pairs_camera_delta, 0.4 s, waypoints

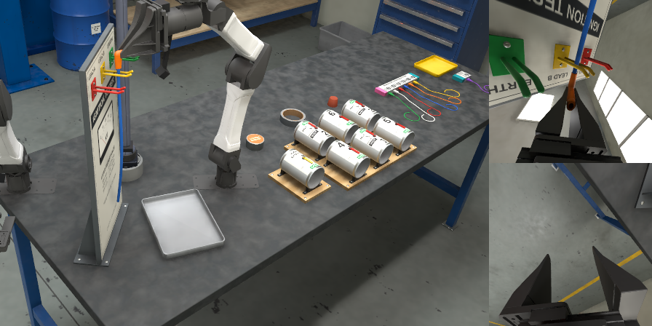R -577 175 1240, -9 80 59, 99 -1 16, 75. L -257 -233 1160, -73 36 -58, 68 48 -56, 10. Camera 1041, 9 -80 -59

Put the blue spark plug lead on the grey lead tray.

L: position x=+36 y=+1 z=-10 rotation rx=+0.7 ry=-3.5 rz=-2.2 grip=-10
